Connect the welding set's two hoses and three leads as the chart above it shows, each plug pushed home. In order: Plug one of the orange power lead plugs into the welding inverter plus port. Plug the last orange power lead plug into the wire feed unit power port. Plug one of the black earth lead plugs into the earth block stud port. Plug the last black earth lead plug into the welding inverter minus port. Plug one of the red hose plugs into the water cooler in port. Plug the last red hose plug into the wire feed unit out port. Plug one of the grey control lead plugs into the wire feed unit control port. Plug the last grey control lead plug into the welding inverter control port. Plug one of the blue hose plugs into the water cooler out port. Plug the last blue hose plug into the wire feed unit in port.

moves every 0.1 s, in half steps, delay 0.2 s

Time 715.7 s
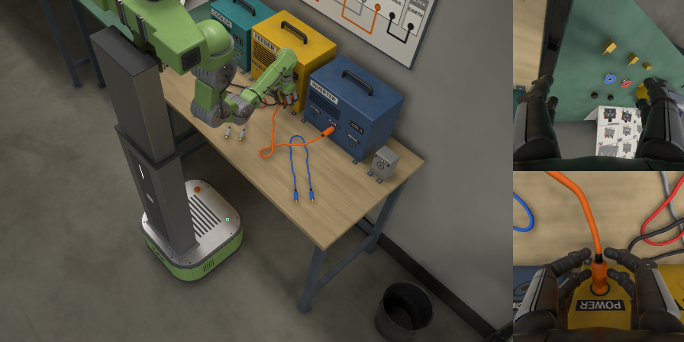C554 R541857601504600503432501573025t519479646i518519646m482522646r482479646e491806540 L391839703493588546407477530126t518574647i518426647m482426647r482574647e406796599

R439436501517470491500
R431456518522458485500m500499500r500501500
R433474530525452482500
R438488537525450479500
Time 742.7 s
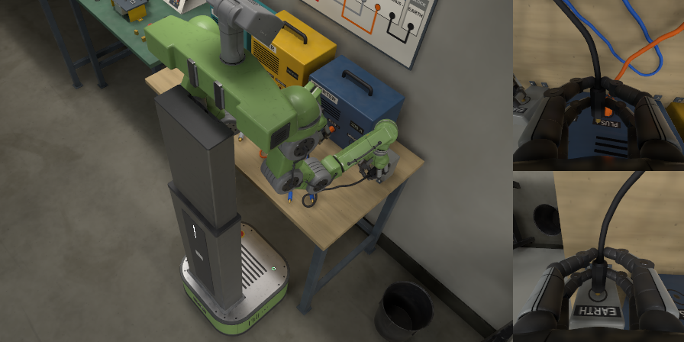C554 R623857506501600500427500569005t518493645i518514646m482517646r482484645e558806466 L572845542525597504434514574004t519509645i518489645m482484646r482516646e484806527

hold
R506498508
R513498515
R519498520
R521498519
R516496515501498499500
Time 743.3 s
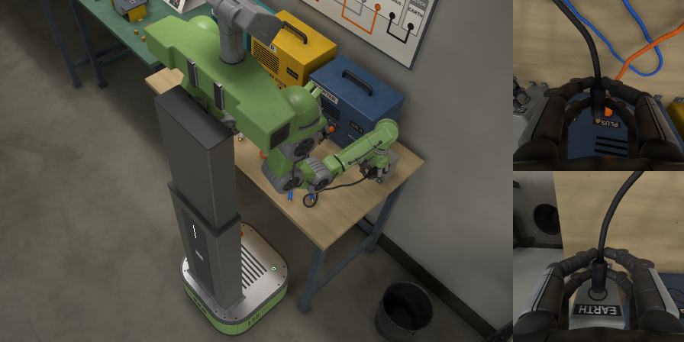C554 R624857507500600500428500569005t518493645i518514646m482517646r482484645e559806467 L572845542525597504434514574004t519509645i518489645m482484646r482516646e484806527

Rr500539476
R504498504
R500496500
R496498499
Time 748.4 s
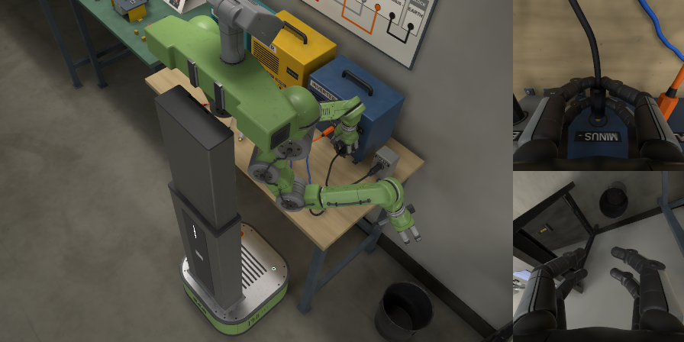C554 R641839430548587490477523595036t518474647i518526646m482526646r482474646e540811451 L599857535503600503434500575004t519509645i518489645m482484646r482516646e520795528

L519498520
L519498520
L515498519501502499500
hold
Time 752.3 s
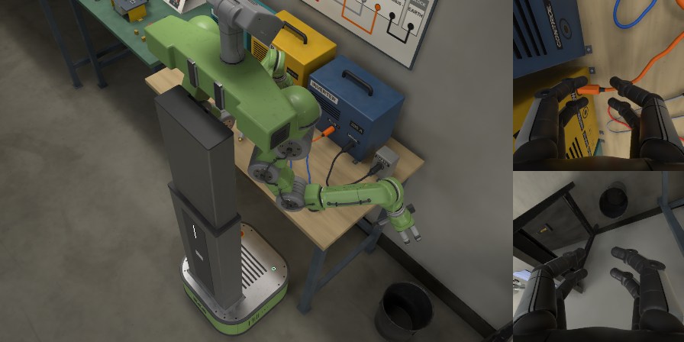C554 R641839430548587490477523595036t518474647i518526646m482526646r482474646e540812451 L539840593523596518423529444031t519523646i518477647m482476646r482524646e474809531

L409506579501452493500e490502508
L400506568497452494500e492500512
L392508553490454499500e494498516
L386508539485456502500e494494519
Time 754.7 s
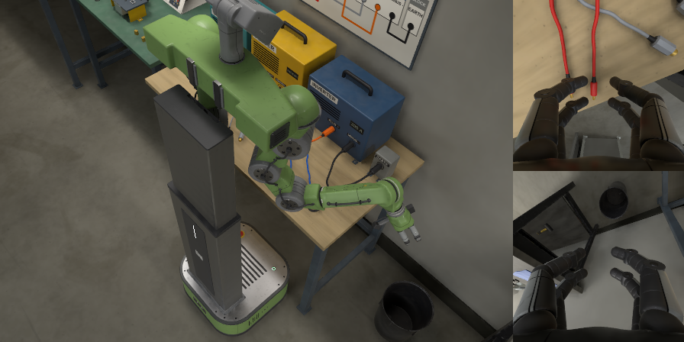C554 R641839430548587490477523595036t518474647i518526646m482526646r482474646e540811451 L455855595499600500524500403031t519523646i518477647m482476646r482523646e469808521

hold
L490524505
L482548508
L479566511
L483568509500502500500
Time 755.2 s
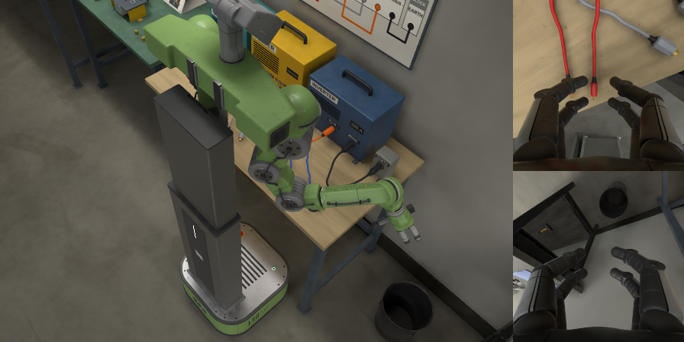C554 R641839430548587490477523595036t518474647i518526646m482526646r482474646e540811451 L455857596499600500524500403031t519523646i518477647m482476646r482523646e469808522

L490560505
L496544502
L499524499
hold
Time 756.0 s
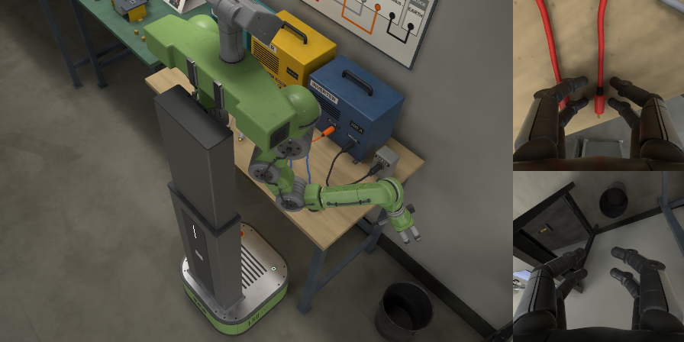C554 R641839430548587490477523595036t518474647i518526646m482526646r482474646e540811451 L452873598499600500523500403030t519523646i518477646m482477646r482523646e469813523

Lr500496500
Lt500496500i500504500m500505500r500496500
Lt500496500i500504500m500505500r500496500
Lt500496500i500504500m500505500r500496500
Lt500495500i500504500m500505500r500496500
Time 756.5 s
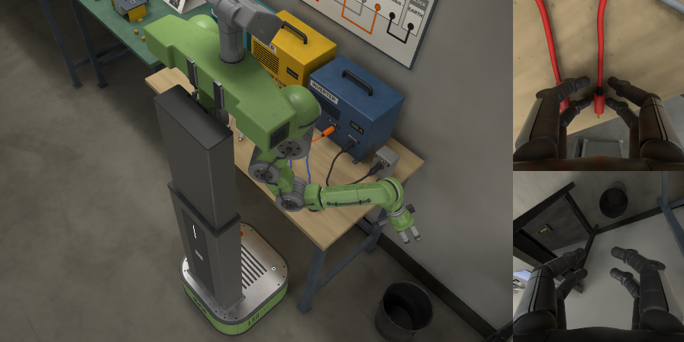C554 R641839430548587490477523595036t518474647i518526646m482526646r482474646e540811451 L452873598499600500523500403024t519520646i518480646m482481646r482519646e469813523

Li500504500m500505500r500496500
Lt500495500i500504500m500501500r500501500
Lt500495500i500504500m500499500r500501500
Lt500495500i500504500m500499500
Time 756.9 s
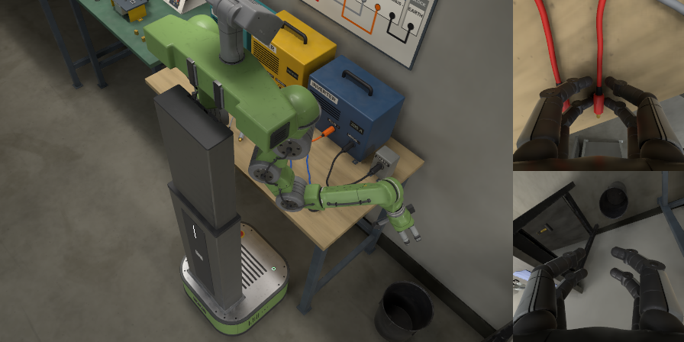C554 R641839430548587490477523595036t518474647i518526646m482526646r482474646e540811451 L452873597499600499523500403015t519515646i518484646m482486647r482516647e469813523

Lt500495500i500504500r500499500
Lt500495500i500504500
Lt500495500i500504500
Lt500494500i500505500
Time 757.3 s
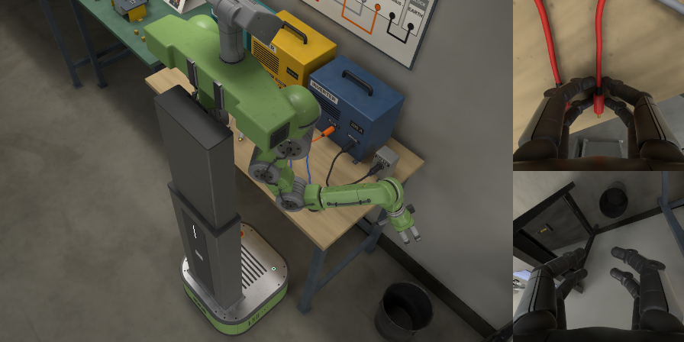C554 R641839430548587490477523595036t518474647i518526646m482526646r482474646e540811451 L452873597499600499523500403006t519511647i518489647m482485647r482517647e469813523

Lt500493499i500506500
Lt500492499i500507499
Lt500491496i500511495m500509497r500492497
Lt500478488i500528484m500526487r500474488
Lt500467479i500542471m500539475r500461476
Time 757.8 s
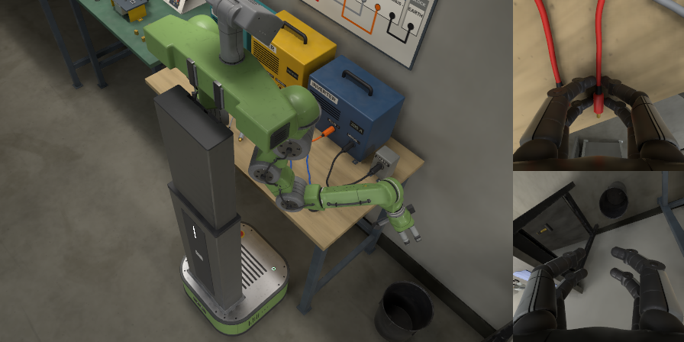C554 R641839430548587490477523595036t518474647i518526646m482526646r482474646e540811451 L452872597499600499523500403005t519510649i518489648m482485647r482517647e469813523

Lt500464476i500545465m500542470r500457471
Li500545466m500542471r500458472
hold
hold
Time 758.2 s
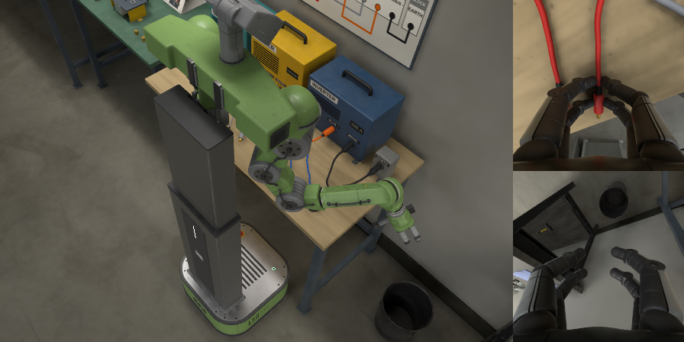C554 R641839430548587490477523595036t518474647i518526646m482526646r482474646e540811451 L452872597499600499523499403003t519509648i518490647m482488646r482514646e469813523

L499478504501502501500
L501448511504506501500
L504420525511522502500
L509412535516536503500
L512416538519546506500
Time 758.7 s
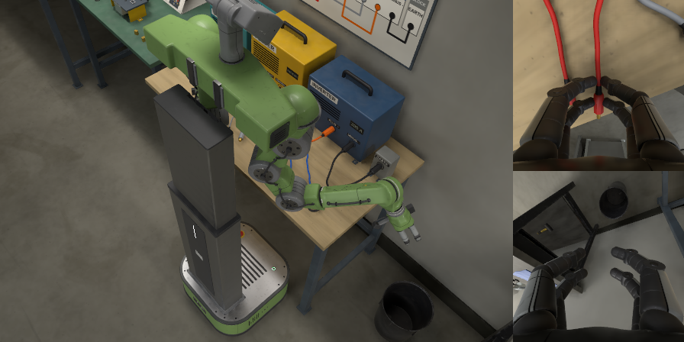C554 R641839430548587490477523595036t518474647i518526646m482526646r482474646e540811451 L452866599499600502519502402003t519509648i518490647m482488646r482514646e469812523

L511430532517550508500
L513444528515552508500
L511452526515552508500
L510458525513550509500
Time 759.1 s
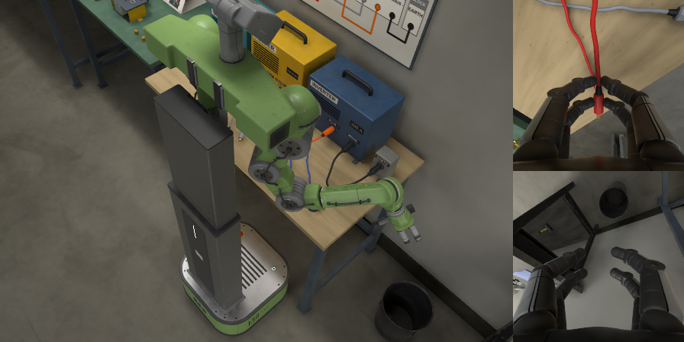C554 R641839430548587490477523595036t518474647i518526646m482526646r482474646e540811451 L454850607497599515486514402003t519509648i518490647m482488646r482514646e468809524

L510462525512550511500
L513464528512550511500
L511464529513552512500
L511466529513550515500
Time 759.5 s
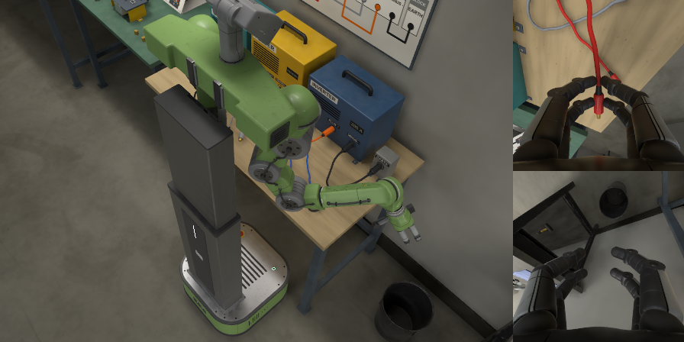C554 R641839430548587490477523595036t518474647i518526646m482526646r482474646e540811451 L457841612497597525451520415003t519509648i518490647m482488646r482514646e468807525

L513468531512550516500
L513470533512550516500
L514472532512550516500
L517472529512548519500
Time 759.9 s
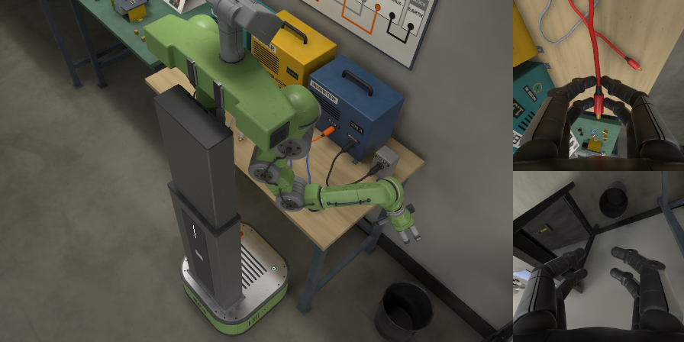C554 R641839430548587490477523595036t518474647i518526646m482526646r482474646e540811451 L460834619498594534422519441003t519509648i518490647m482488646r482514646e468806527

L520472523511548521500
L522474520509548519500
L525476517509550519500
L526478519510548522500
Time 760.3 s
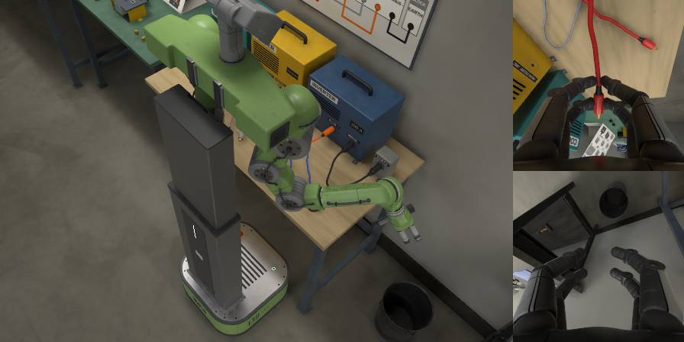C554 R641839430548587490477523595036t518474647i518526646m482526646r482474646e540811451 L464829625498591542404510473003t519509648i518490647m482488646r482514646e468805530

L529480518510548522500
L531484520508548521500
L535486518505550521500
L537490510505550521500
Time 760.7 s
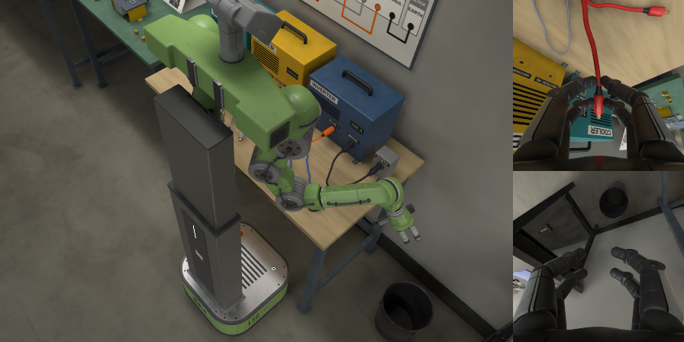C554 R641839430548587490477523595036t518474647i518526646m482526646r482474646e540811451 L470824629500588548400496508003t519509648i518490647m482488646r482514646e468805531

L540492501505550521500
L541496502502548521500
L542498511502548521500
L538500521502544518500
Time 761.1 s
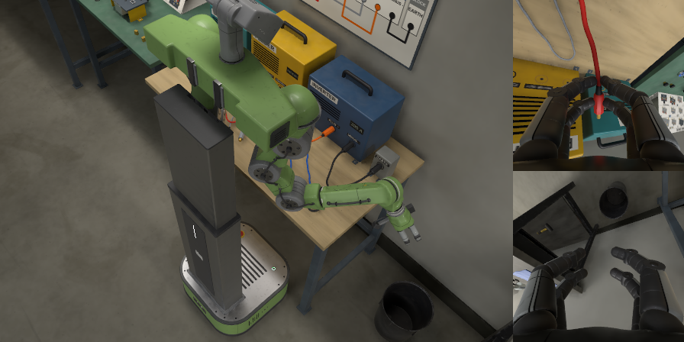C554 R641839430548587490477523595036t518474647i518526646m482526646r482474646e540811451 L478823632504586550411480542003t519509648i518490647m482488646r482514646e469804532

L530498527503536514500
L518498519502520507500
L505498507500508503500
L499498499
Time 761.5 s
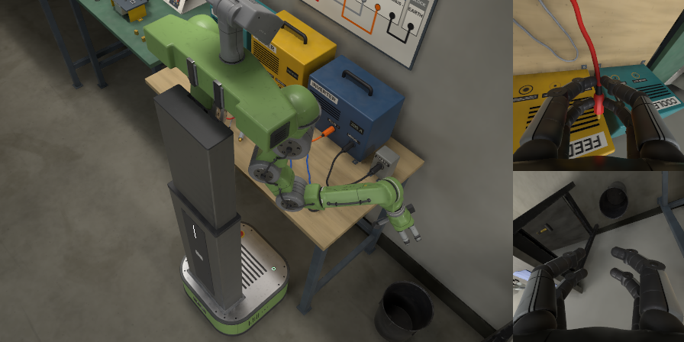C554 R641839430548587490477523595036t518474647i518526646m482526646r482474646e540811451 L486823636507586550430469564003t519509648i518490647m482488646r482514646e470803536

hold
hold
hold
hold
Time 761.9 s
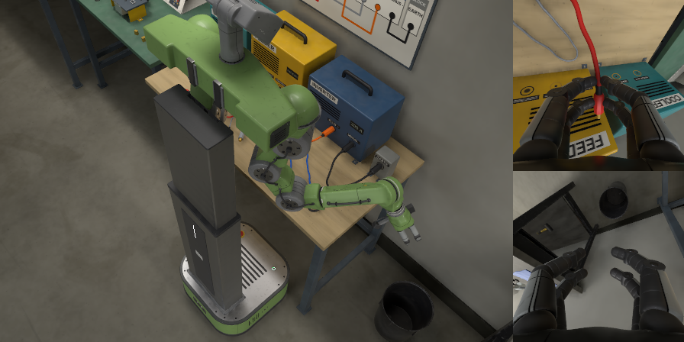C554 R641839430548587490477523595036t518474647i518526646m482526646r482474646e540811451 L486822636508587549431469565003t519509648i518490647m482488646r482514646e470802537

hold
hold
B500501500
B500503500
B500505500
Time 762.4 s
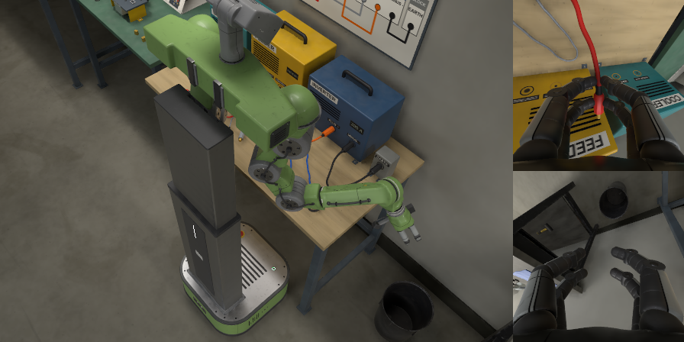C554 R641839430548587490477523595036t518474647i518526646m482526646r482474646e540811451 L486823636508587549431469565003t519509648i518490647m482488646r482514646e470802537

B500507500
B500508500
B500509500
B500510500
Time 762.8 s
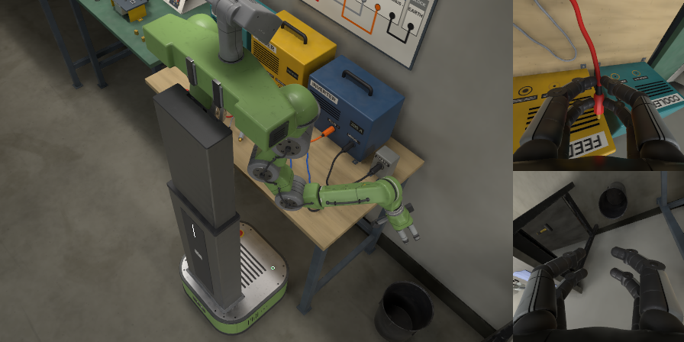C554 R640839431548587490477523595036t518474647i518526646m482526646r482474646e539811452 L485822637508587549431469565003t519509648i518490647m482488646r482514646e469802539

B500510500
B500511501
B500511501
B500511500
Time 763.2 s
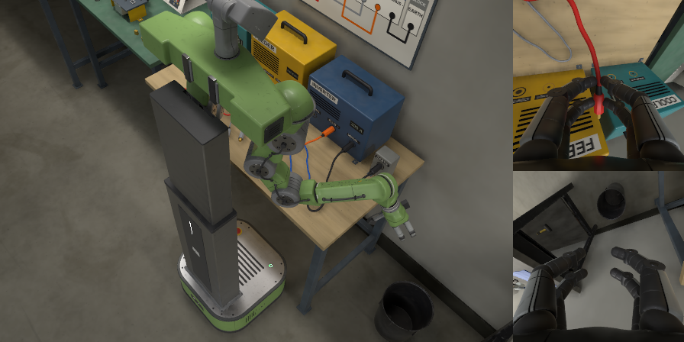C554 R637839434548587490477523595036t518474647i518526646m482526646r482474646e536811455 L482823641508587549431469565003t519509648i518490647m482488646r482514646e466802542

B500510500
B500509500
B501508500
B501507500
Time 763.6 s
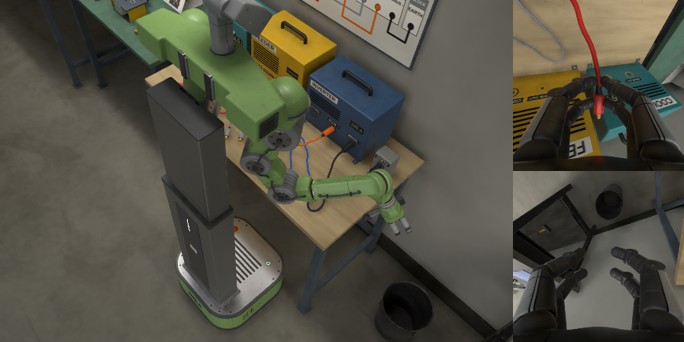C554 R634839438548587490477523595036t518474647i518526646m482526646r482474646e533811459 L479823644508587549431469565003t519509648i518490647m482488646r482514646e463802545

B500506500
B500504500
hold
B500503501
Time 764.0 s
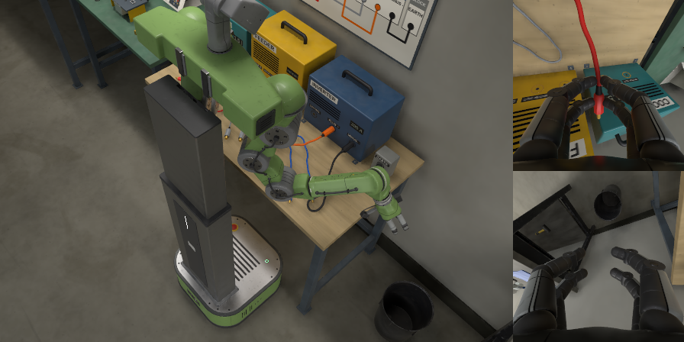C554 R632839440548587490477523595036t518474647i518526646m482526646r482474646e531811461 L477823646508587549431469565003t519509648i518490647m482488646r482514646e461802547

B500513501
B500527501
B500539500
B500541501
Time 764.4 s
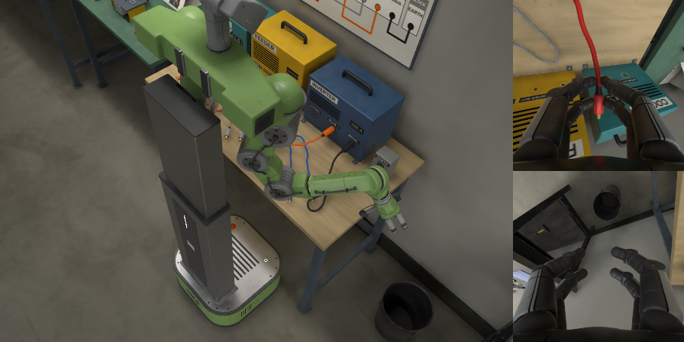C554 R631839442548587490477523595036t518474647i518526646m482526646r482474646e530811463 L476822647507586550431468565003t519509648i518490647m482488646r482514646e460802549

B501533501
B500518501
hold
hold
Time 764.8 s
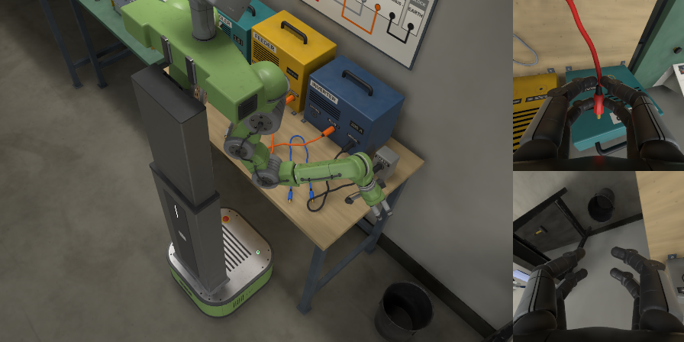C554 R619837455549587490477524594036t518474647i518526646m482526646r482474646e519811474 L463824661508587549430470565003t519509648i518490647m482488646r482514646e449802560

hold
hold
hold
hold
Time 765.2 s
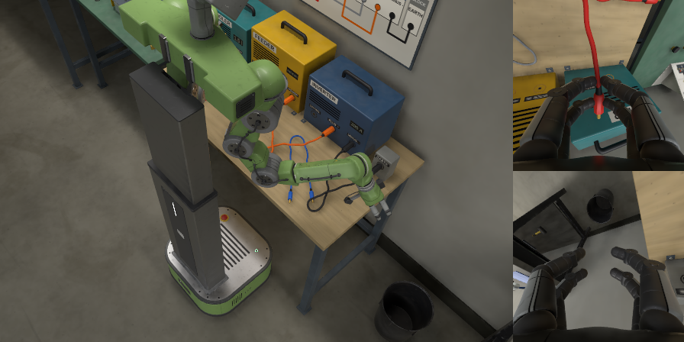C554 R621840453548587491477523595036t518474647i518526646m482526646r482474646e519811475 L465822659507586550431468565003t519509648i518490647m482488646r482514646e449802560

hold
hold
hold
hold
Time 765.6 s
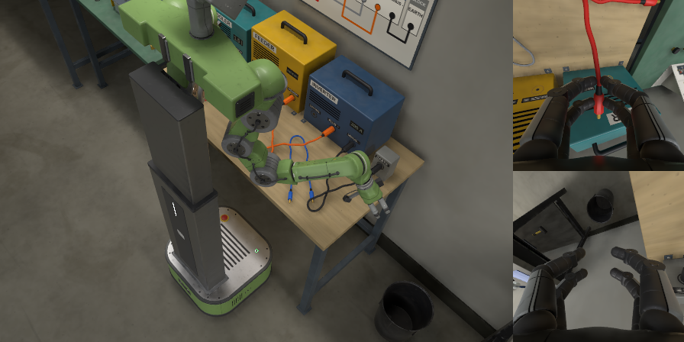C554 R619838455549587490477524594036t518474647i518526646m482526646r482474646e519811475 L463823661508587549431469565003t519509648i518490647m482488646r482514646e448802561

hold
hold
hold
L496516499489500500500
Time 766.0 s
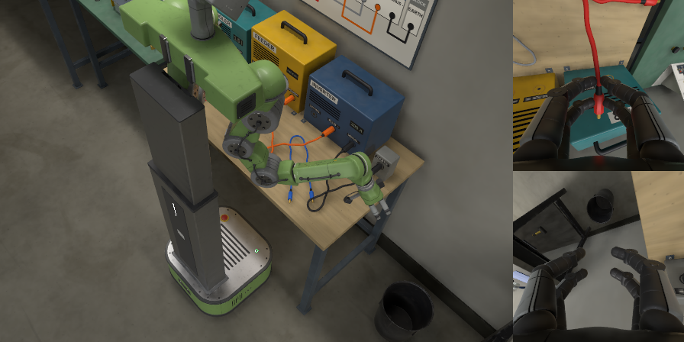C554 R620839454548587490477523594036t518474647i518526646m482526646r482474646e519811475 L464822660507587550431469565003t519509648i518490647m482488646r482514646e448802561

L496530496479500502500
L495544493469500504500
L497550492465502506500
L498554493463502504500
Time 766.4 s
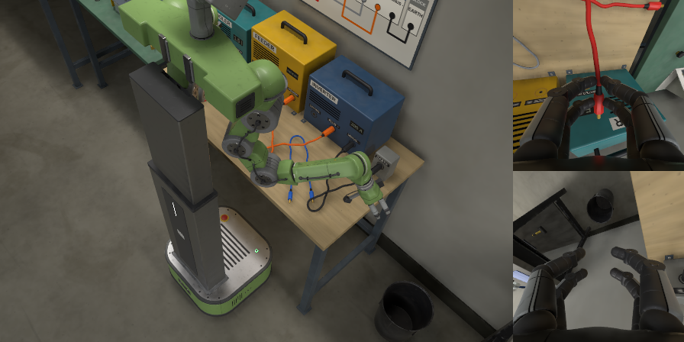C554 R619838455549587490477523594036t518474647i518526646m482526646r482474646e519811475 L463826660507590543431473567003t519509648i518490647m482488646r482514646e449801563

L498556496463500504500
L501566501462500506500
L510576507465500506500
L523576519478500504500
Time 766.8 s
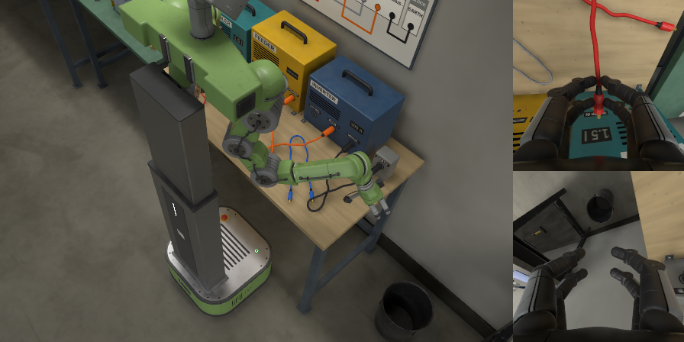C554 R620839455548587490477523594036t518474647i518526646m482526646r482474646e519811475 L463837658504598519432489572003t519509648i518490647m482488646r482514646e450798573

L537568531492500500500
L540544534
L534520528501500499500
L520504516
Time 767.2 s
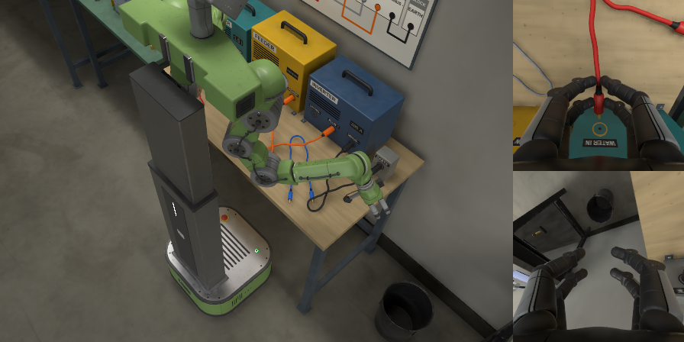C554 R620839455548587490477523594036t518474647i518526646m482526646r482474646e519811475 L467853661501600501432500574003t519509648i518490647m482488646r482514646e453797585

L509498505
hold
hold
hold
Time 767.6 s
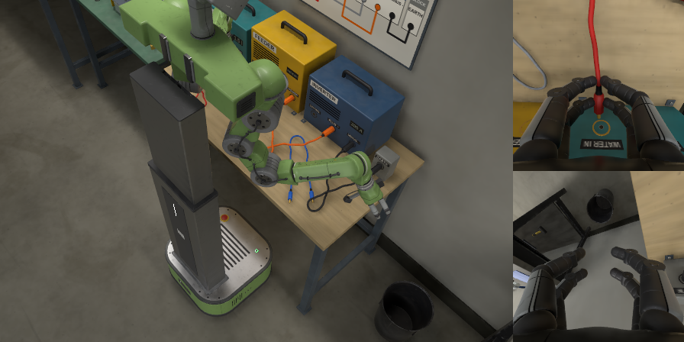C554 R620839455548587490477523594036t518474647i518526646m482526646r482474646e519811475 L472856665501600500432501574003t519509648i518490647m482488646r482514646e455797590

hold
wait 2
L497498500
hold
hold
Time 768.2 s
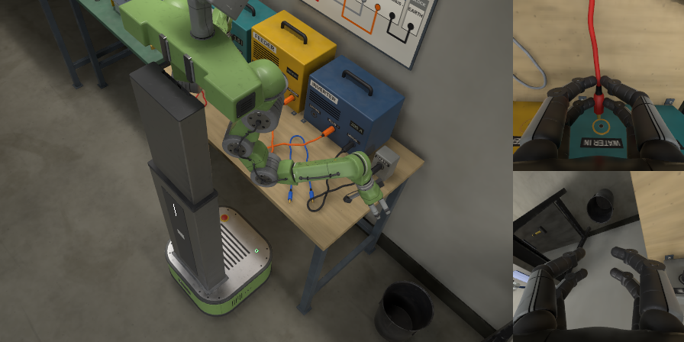C554 R620839455548587490477523594036t518474647i518526646m482526646r482474646e519811475 L472856666502600501432500574003t519509648i518490647m482488646r482514646e455797589

hold
L505498507499502501500
L509498517497502503500
L512498522496502504500
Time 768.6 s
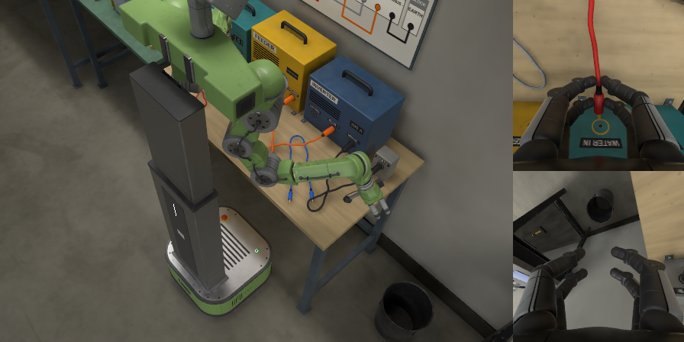C554 R620839455548587490477523594036t518474647i518526646m482526646r482474646e519811475 L472856666502600501432500574003t519509648i518490647m482488646r482514646e455797590

L514500521496502504500
L512498516
L510498509
L510498507
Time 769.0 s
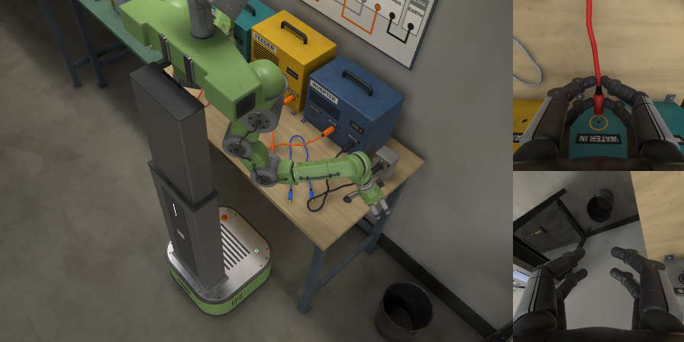C554 R620839455548587490477523594036t518474647i518526646m482526646r482474646e519811475 L474856670499600498434501575003t519509648i518490647m482488646r482514646e458794596

L509496508
hold
hold
L501498501
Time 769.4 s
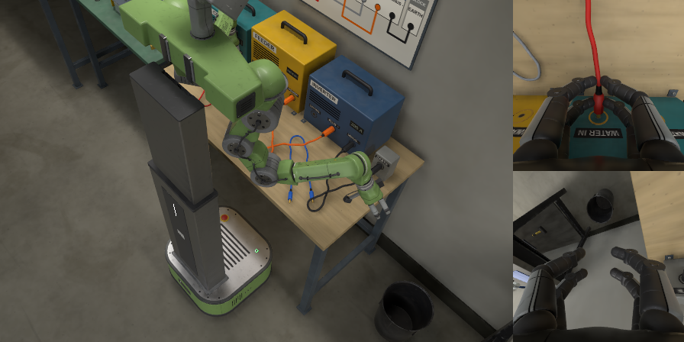C554 R619839455549587490477523594036t518474647i518526646m482526646r482474646e519811475 L477856672499600498434501575003t519509648i518490647m482488646r482514646e459792598

hold
hold
L507498507
L513498512
L518496516
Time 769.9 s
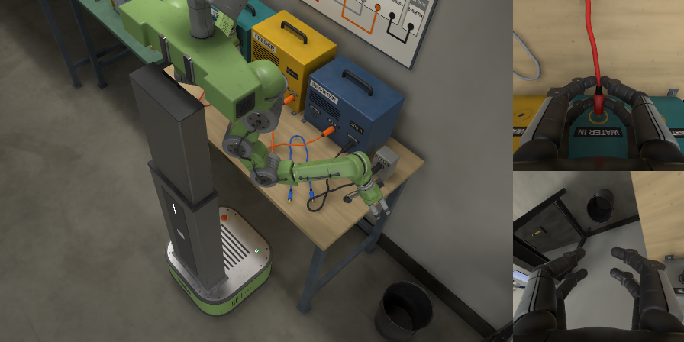C554 R619839455548587490477523594036t518474647i518526646m482526646r482474646e519811475 L477856672499600498434500575003t519509648i518490647m482488646r482514646e459792599

L516496515
L515496514
hold
L503498506
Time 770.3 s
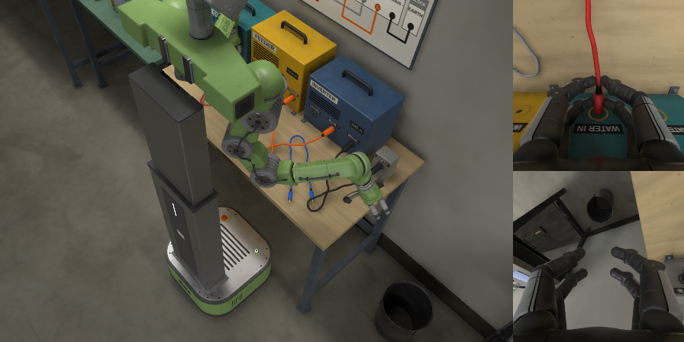C554 R619838454549587491477523594036t518474647i518526646m482526646r482474646e519811475 L478856674498600498434501575003t519509648i518490647m482488646r482514646e460791601

L499496501
L497498497
L494498495
hold
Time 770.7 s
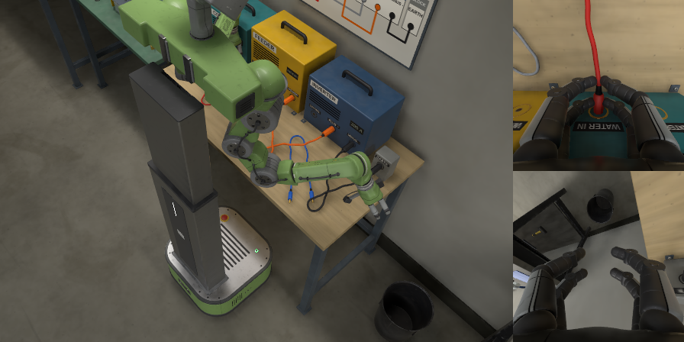C554 R620839455548587490477523594036t518474647i518526646m482526646r482474646e519811475 L479856674498600498434500575003t519509648i518490647m482488646r482514646e460791601

hold
hold
L499498499t499469480i500541471m500537476r500462476
L500498500t499486490i500522486m500520489r500479489
Lt499507498i500497498m500498499r500501499
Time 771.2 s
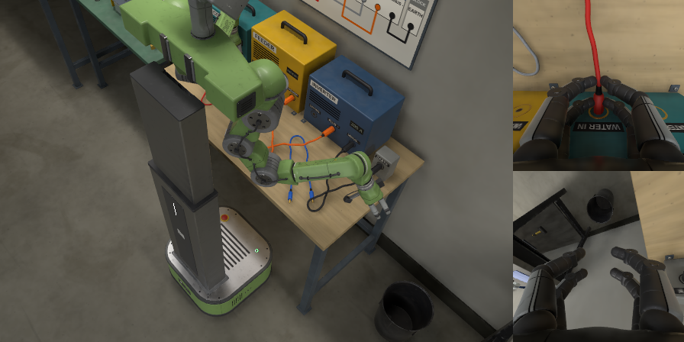C554 R620839455548587490477523594036t518474647i518526646m482526646r482474646e519811475 L479856674499600498434500575003t519509648i518490647m482488646r482514646e460792600

L497494497t499514500i500487500m500489501r500510501
L488470489t499515500i500484500m500488501r500511501
L475446480501498501500t500509501i500488501m500490501
L459436473513484498500t500502500i500496500m500497500r500503500
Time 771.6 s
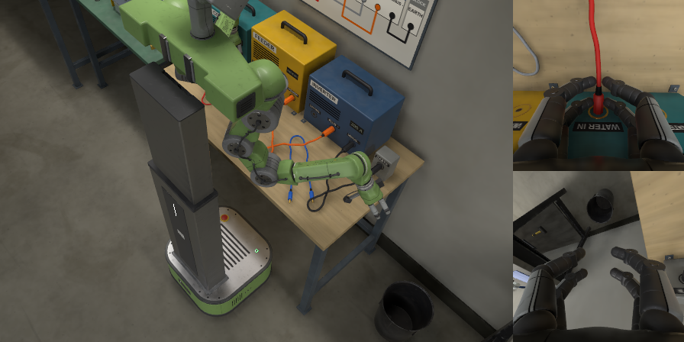C554 R620839455548587490477523594036t518474647i518526646m482526646r482474646e519811475 L479856674499600498434500575012t518515646i518487646m482484646r482517646e460791600

L448440474525470496500
L444458478534460493500m500501500r500499500
L448474485536454487500
L449488491536452484500
